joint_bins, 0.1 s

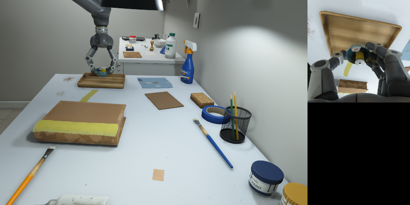R joints -25 55 -33 76 -1 76 13, 683 14 834, -14 -15 -98, 74 -68 0, 67, tips 0 -47 176, 30 27 178, 0 43 178, -30 35 178. Torso joints 702. Camera -21 -828 1157, 74 53 -42, 61 -79 6

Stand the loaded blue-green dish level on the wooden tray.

128 130 129 128 129 125 129 87 128 128 128 128 128 128 128 128 128 128 128 128 128
